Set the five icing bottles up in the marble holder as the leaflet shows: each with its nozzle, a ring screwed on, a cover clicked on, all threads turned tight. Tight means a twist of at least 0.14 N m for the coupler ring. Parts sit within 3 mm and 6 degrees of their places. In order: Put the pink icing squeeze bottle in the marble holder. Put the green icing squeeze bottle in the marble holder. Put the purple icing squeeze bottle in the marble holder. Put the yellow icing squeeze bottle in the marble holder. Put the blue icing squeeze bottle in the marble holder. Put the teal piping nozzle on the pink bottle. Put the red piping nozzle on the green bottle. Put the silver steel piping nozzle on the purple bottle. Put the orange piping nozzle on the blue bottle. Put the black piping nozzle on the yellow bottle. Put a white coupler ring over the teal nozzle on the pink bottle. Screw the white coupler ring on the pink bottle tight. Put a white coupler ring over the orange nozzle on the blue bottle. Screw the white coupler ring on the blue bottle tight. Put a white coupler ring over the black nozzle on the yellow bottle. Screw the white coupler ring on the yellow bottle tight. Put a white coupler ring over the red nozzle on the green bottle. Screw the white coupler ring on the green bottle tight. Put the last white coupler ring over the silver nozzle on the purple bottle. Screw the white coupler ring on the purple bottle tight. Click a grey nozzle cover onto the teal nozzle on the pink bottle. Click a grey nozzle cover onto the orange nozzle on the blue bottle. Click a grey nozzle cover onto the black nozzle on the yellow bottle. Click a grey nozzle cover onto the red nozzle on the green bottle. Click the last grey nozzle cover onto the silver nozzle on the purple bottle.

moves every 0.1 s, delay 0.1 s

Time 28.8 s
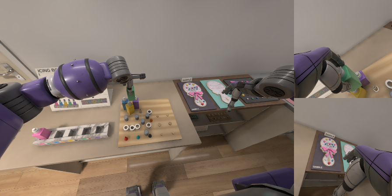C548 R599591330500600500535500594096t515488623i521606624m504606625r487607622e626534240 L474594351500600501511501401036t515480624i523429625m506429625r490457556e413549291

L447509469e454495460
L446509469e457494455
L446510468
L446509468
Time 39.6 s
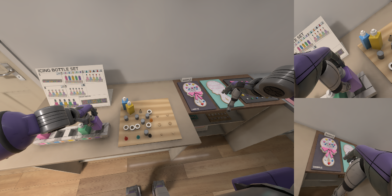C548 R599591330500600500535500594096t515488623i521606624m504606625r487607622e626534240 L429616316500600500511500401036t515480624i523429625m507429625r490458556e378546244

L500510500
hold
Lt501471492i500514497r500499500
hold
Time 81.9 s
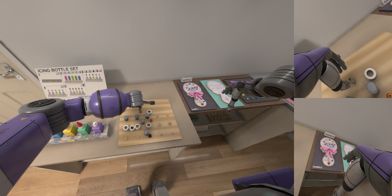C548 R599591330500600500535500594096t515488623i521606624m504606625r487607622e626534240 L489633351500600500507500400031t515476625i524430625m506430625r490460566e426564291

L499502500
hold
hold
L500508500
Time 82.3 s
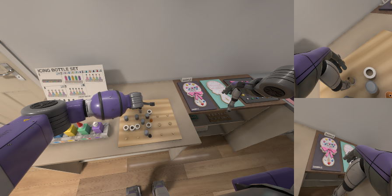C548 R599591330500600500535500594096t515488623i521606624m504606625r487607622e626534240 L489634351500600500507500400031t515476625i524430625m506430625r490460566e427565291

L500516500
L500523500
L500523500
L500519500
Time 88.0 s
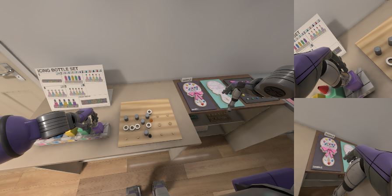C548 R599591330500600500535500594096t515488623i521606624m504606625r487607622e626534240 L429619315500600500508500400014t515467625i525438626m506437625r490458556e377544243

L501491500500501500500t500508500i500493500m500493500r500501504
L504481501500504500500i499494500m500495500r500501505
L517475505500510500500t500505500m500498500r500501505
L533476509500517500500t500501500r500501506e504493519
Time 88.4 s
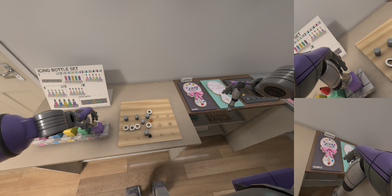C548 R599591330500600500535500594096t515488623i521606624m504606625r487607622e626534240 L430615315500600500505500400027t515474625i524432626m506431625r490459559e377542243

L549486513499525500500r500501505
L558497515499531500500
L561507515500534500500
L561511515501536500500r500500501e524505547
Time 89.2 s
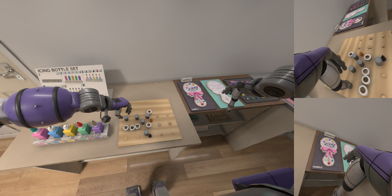C548 R599591330500600500535500594096t515488623i521606624m504606625r487607622e626534240 L473615325499600499428499431028t515475625i524431626m506432625r490460566e393544275

L559522515501535500500
L555525514501531500500
L546528511500526499500
L537529508500521499500
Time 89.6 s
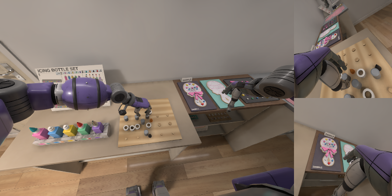C548 R599591330500600500535500594096t515488623i521606624m504606625r487607622e625534240 L497624331499600500404499473028t515475625i524431626m506432625r490460566e415547293

L520523505501513499500
L509516502501507499500
L501508500
hold
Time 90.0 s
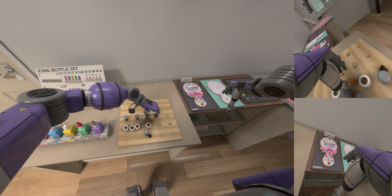C548 R599591330500600500535500594096t515488623i521606624m504606625r487607622e625534240 L508633333500600500400500494028t515475625i524431626m506432625r490460566e428557295

hold
L500500500
L500502501i500501500
L500508501
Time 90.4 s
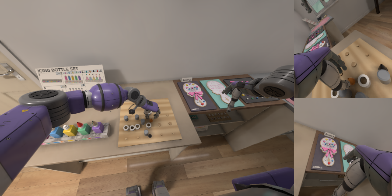C548 R599591330500600500535500594096t515488623i521606624m504606625r487607622e626534240 L508634333500600500400500495028t515475625i524431626m506432625r490460566e428558295

L500515500500501501500
L500521500e509510499
L500523500e509511498
L500519500
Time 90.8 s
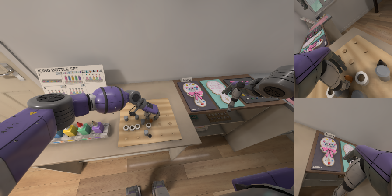C548 R599591330500600500535500594096t515488623i521606624m504606625r487607622e626534240 L507641333499600500400499496028t515475625i524432626m506432625r490460566e431561294

L500513500
L500506501
L500503500
hold
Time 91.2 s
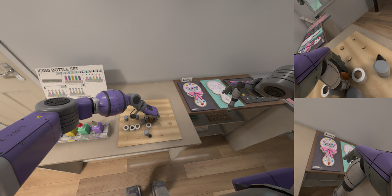C548 R599591330500600500535500594096t515488623i521606624m504606625r487607622e626534240 L508645334499600500400499496028t515475625i524432626m506432625r490460566e433564293

hold
Lt500496500i500504500m500503500
Lt500494500i500506500m500505500
Lt500494500i500507500m500505500
Lt500494500i500507500m500505500
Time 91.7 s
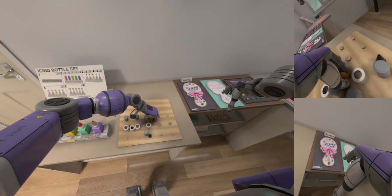C548 R599591330500600500535500594096t515488623i521606624m504606625r487607622e626534240 L508646333499600500400499496020t515471625i524436626m506435625r490460566e433564293

Lt500495500i500507500m500505500
Lt500497500i500507500m500505500
Lt500496499i500503499m500501499
Lt501491497i499503498m500502498r500500498
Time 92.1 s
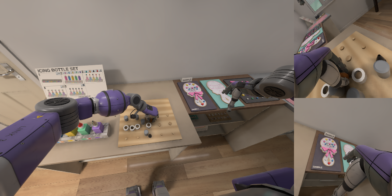C548 R599591330500600500535500594096t515488623i521606624m504606625r487607622e626534240 L508645334499600500400499496013t515469625i524442627m506439626r490460566e433564293

L499499500t502487495i499504497m500504497r500500497
L500490500500499500500t502488496
L499477500500498500500i499506498m500507498r500500497
L491461500500495500500r500500497
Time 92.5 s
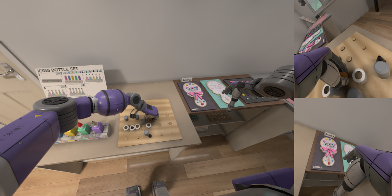C548 R599591330500600500535500594096t515488623i521606624m504606625r487607622e626534240 L508643333499600500400499495011t515466624i524442625m506438625r490460563e432563293

L480452500500491500500e466462502
L464452500500488500500r500500497e456459495
L451459500500486500500e450464485
L441471499499485499500r500499497e449474476
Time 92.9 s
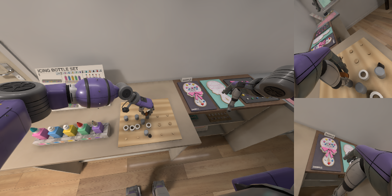C548 R599591330500600500535500594096t515488623i521606624m504606625r487607622e625534240 L497624334499600501402499481011t515466624i525442625m506439626r490460560e419549294

L436479500499483499500
L434486499499482500500
L434491498499482501500r500499498
L432492497500481500500e463488460
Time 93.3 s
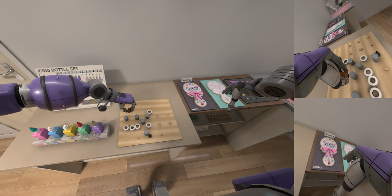C548 R599591330500600500535500594096t515488623i521606624m504606625r487607622e626534240 L471616333500600500409500458011t515466624i525442625m506439626r490459557e399541282

L433492495500481500500e467488458
L434492492500481500500r500499499e471490456
L432492490499480501500e474492453
L434493487499480500500e479493453
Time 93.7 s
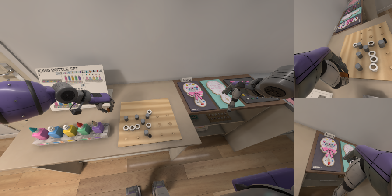C548 R599591330500600500535500594096t515488623i521606624m504606625r487607622e626534239 L443613331500600501425500434011t515466624i525442625m506439626r490458556e384536264

L434492486500481500500e482493453
L434492482500481500500
L437493480499481501500
L435491479500481501500
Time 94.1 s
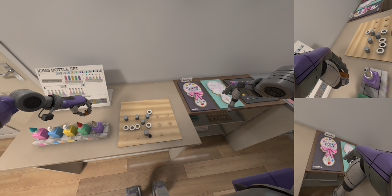C548 R599591330500600500535500594096t515488623i521606624m504606625r487607622e626534239 L416610324500600500445500416011t515466624i525442625m506439626r490457555e376533244

L435494477500483500500
L437497476500485500500
L438500476499485500500
L444507478499487501500
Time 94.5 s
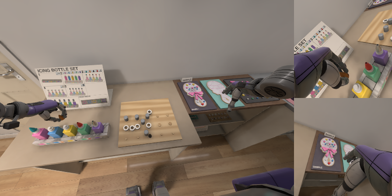C548 R599591330500600500535500594096t515488623i521606624m504606625r487607622e626534239 L389607315500600500467500406011t515466624i525442625m506439626r490457555e374532226

L453514482500490501500
L471517489500493501500
L486515495500496500500
L496509499
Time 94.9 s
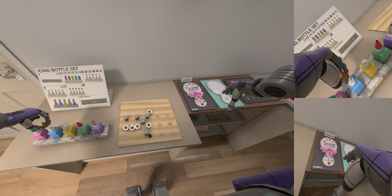C548 R599591330500600500535500594096t515488623i521606624m504606625r487607622e626534239 L373612309500600500480500402011t515466624i525442625m506439626r490457555e374532220

Lm499507496
hold
hold
L501502500
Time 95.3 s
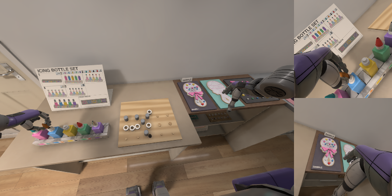C548 R599591330500600500535500594096t515488623i521606624m504606625r487607622e626534239 L372614309500600500481500402010t515466624i524442625m506439625r490457555e374532220

L502504499
L502507498
L501510499
L500511500
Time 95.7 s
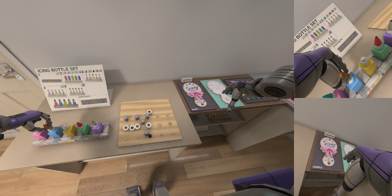C548 R599591330500600500535500594096t515488623i521606624m504606625r487607622e626534239 L373616308500600500480500402010t515466624i524442625m506440624r490457555e374533221

L500509500
L500505500
hold
hold
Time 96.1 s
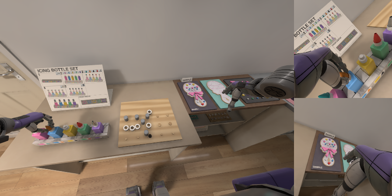C548 R599591330500600500535500594096t515488623i521606624m504606625r487607622e626534239 L373619308500600500481500402010t515466624i524442625m506440624r490457555e374533222

hold
L500500500t500495499i499503499m500503499
L500499500t499500500i500501500m500501500
Lt500501500i500499500m500499500
Lt500501500i500498500m500498500
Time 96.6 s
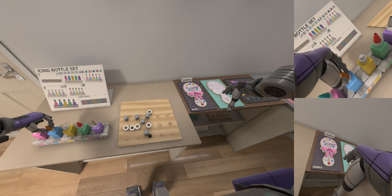C548 R599591330500600500535500594096t515488623i521606624m504606625r487607622e626534239 L373619308500600500480500402012t515468625i525442626m506439625r490457555e374533222

Lt501501500i500497500m500497500
L500498500t500502500i500497500m500497500
L500490500t500508500i500490500m500492500r500501504
L503479500t500507500r500503506
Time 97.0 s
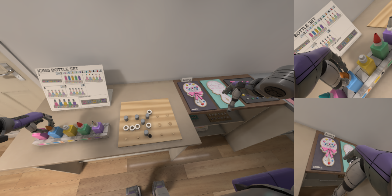C548 R599591330500600500535500594096t515488623i521606624m504606625r487607622e626534239 L373618308500600500480500402018t515470625i525438626m506436625r490457555e374533222

L515468500i499493500m501496501r500503507
L531464500500501500500i499498500r500501506
L548472500500502500500r500500505
L559484500500503500500
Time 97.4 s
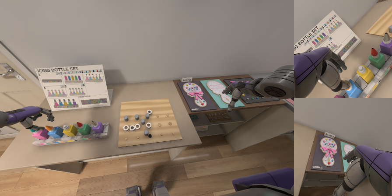C548 R599591330500600500535500594096t515488623i521606624m504606625r487607622e626534239 L381606308500600500480500402031t515476625i524430626m506430626r490460563e374531217

L564496500499503500500
L566502501500503499500
L566508501500503499500
L565509500500503499500e499505533
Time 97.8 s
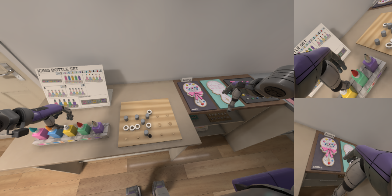C548 R599591330500600500535500594096t515488623i521606624m504606625r487607622e626534239 L408604308499600500475500403031t515476625i524430626m507430626r490460566e374531219

L565510500500503500500
L564509501500503500500
L566511500499503499500
L565509500500503499500
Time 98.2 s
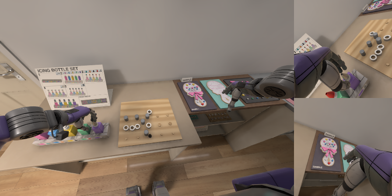C548 R599591330500600500535500594096t515488623i521606624m504606625r487607622e626534240 L435608308499600500471499404031t515476625i524430626m507430626r490460566e374534235

L566510500500503500500e520519561
L566510500500503500500e528522563
L566510500500503500500e535524561
L566511500e542527557
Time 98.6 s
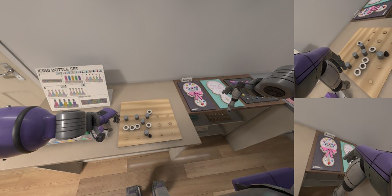C548 R599591330500600500535500594096t515488623i521606624m504606625r487607622e626534240 L462613308499600499467499406031t515476625i524430626m507430626r490460566e383542260

L564513500501502500500e548528550
L565517500501503499500e553529544
L561523500500503500500e553530534
L556528500500503500500e553531525
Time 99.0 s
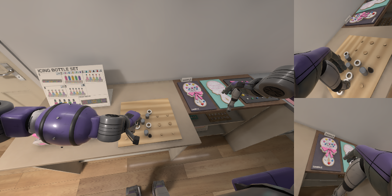C548 R599591330500600500535500594096t515488623i521606624m504606625r487607622e626534240 L489619308500600500464500407031t515476625i524430626m507430626r490460566e402553281

L543532500e542528513
L526532499e527523504
L512524500
L504515500500501500500
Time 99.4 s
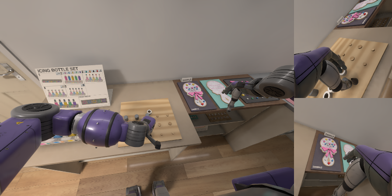C548 R599591330500600500535500594096t515488623i521606624m504606625r487607622e625534240 L504632308499600500462499407031t515476625i524430626m507430626r490460566e420565288

L500506500
hold
hold
hold
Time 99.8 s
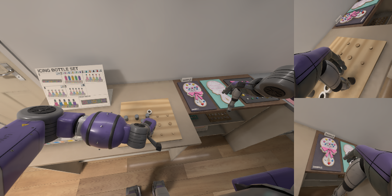C548 R599591330500600500535500594096t515488623i521606624m504606625r487607622e626534240 L505634308499600500461499408031t515476625i524430626m507430626r490460566e422567287

L500507501
L500516501
L500523500
L500524499500500499500
L499519500
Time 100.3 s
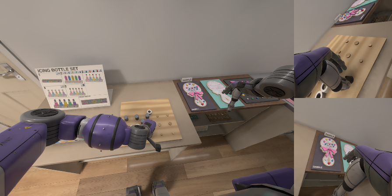C548 R599591330500600500535500594096t515488623i521606624m504606625r487607622e626534240 L505640308499600499461499408031t515476625i524430626m507430626r490460566e423570286

L499513500e502504498
L500507500
hold
hold
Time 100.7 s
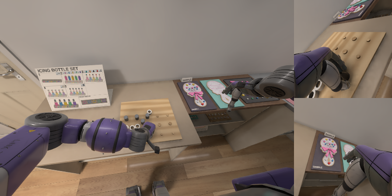C548 R599591330500600500535500594096t515488623i521606624m504606625r487607622e626534240 L505645308500600500461500408031t515476625i524430626m507430626r490460566e423572285

hold
Lt500494500i500506500m500506500
hold
Li500506500m500506500
Lt500495500i500506500m500506500
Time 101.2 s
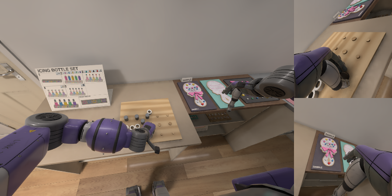C548 R599591330500600500535500594096t515488623i521606624m504606625r487607622e626534240 L505646308500600500461500408021t515471625i524435626m507435626r490460566e423572285

Lt500496500i500506500m500506500
Lt500495500i500506500m500506500
Lt500500499m500501499
Lt500494498i499502499m500503498
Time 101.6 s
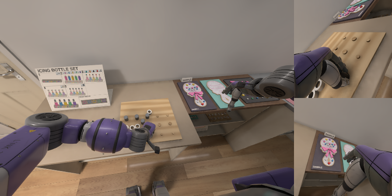C548 R599591330500600500535500594096t515488623i521606624m504606625r487607622e626534240 L505645308500600500461500408014t515469625i524441626m507440627r490460566e423572285

Lt501489497i499504498m499504497r500500497
Li499503498
L500494500t501492498r500500497
L500484500r500500497
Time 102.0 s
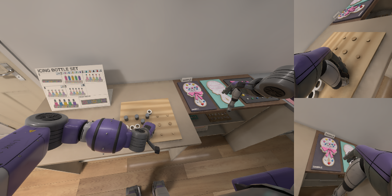C548 R599591330500600500535500594096t515488623i521606624m504606625r487607622e626534240 L505645308500600500461500408012t515467624i524441625m506440625r490460563e423572285

L499469500r500500497
L496453501t500493498e490476510
L488444501r500499497e482468510
L476443501500499500500t500491498m500505498e473464504
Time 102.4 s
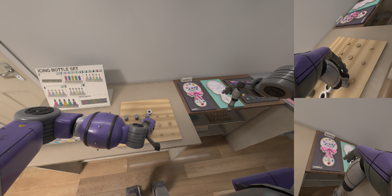C548 R599591330500600500535500594096t515488623i521606624m504606625r487607622e626534240 L504630308500600500462500408012t515468624i524441625m506440625r490460560e421567287

L461454501t501490497i499504499m500506498r500499498e461465492
L447470501r500499498e450468476
L437483501i499505499e444471462
L433490501500499500500e444473452
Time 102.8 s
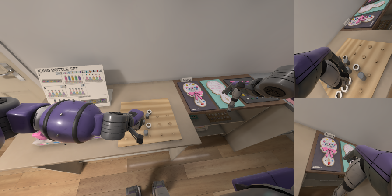C548 R599591330500600500535500594096t515488623i521606624m504606625r487607622e625534240 L486614308500600500462500407012t515467624i523441625m506440626r490458557e405553284

L433493502r500499499e451474446
L433494501500499501500e458474441
L434493502500499501500e466475440
L432493502e473477439
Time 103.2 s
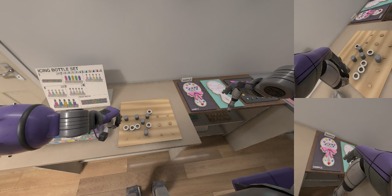C548 R599591330500600500535500594096t515488623i521606624m504606625r487607622e626534240 L459611309500600501463501407012t515467624i523441626m506440626r490457556e384542262

L433494501499499500500
L434493501
L433493502500498500500
L433493502
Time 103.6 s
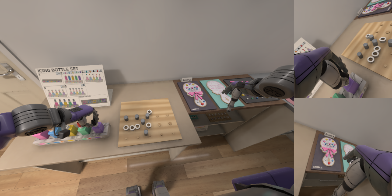C548 R599591330500600500535500594096t515488623i521606624m504606625r487607622e626534240 L431608310500600500465500406012t515467624i523441626m506440626r490457556e375534238

L434494502
L433495502
L439503502500499501500
L449515501
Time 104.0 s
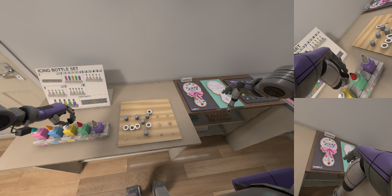C548 R599591330500600500535500594096t515488623i521606624m504606625r487607622e626534240 L403606311500600501466501406011t515467624i523441626m506440626r490457556e374532223

L467521500
L484519500
L495513500
L500506500
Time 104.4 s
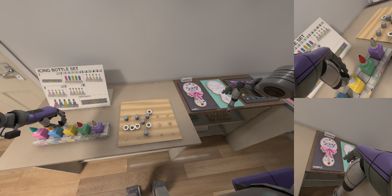C548 R599591330500600500535500594096t515488623i521606624m504606625r487607622e626534240 L391613311500600500467500406011t515467624i523441626m506440626r490457556e374533223

hold
hold
L501502499
L501504499t500491498i499505498
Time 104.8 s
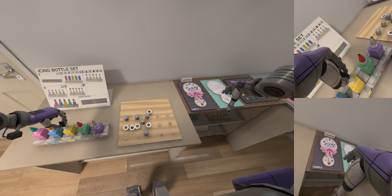C548 R599591330500600500535500594096t515488623i521606624m504606625r487607622e626534240 L391614311499600500467500406011t515467624i523441626m506440626r490457556e374533224

L501508499
L500510500
L500511500
L500509500500500499500
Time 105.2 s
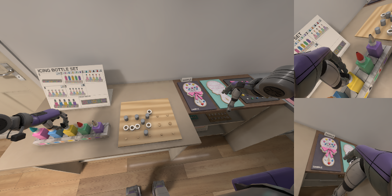C548 R599591330500600500535500594096t515488623i521606624m504606625r487607622e626534240 L391617311499600500467500406012t515468625i523442625m506440626r490457556e374533225

hold
L500502500
hold
hold
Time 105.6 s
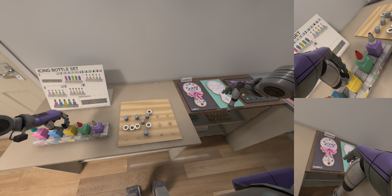C548 R599591330500600500535500594096t515488623i521606624m504606625r487607622e625534240 L392619311500600500467500406011t515468625i523442625m506441625r490457556e374534226

Lt500495498i500502499m500502499
L500500499t500499500i500499500m500500501
Lt500501500m500499500
Lt500502500i500498500m500498500
L500500500t500502500i500498500m500497500
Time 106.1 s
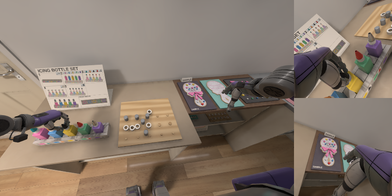C548 R599591330500600500535500594096t515488623i521606624m504606625r487607622e626534240 L392619311500600500467500406014t514469625i524440625m506440626r490457556e374534225

L500498500t500503500i500497500m500497500
L500490501t500507500i500491500m500491500r500501504
L504481501500499500500t501512500i500487500m500486500r500501505
L517475502500498500500t501510500m500489500r500501505
